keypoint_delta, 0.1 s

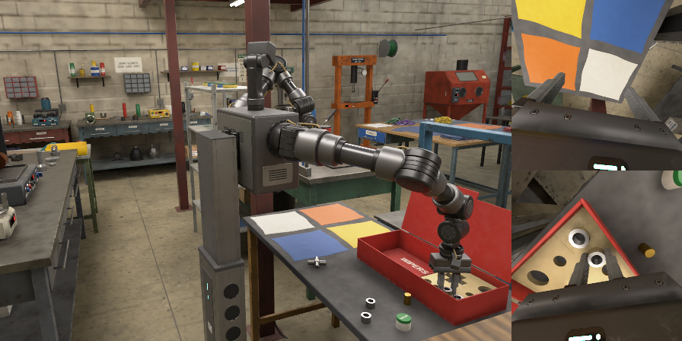R 592 699 1139, 0 100 0, -100 0 6, 28. L 231 452 1865, 0 100 0, -93 0 -37, 110. Base. Camera 773, -1 25 97, 100 3 0

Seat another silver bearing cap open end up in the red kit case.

R500500500511500499489501501 L500500500 B500500500
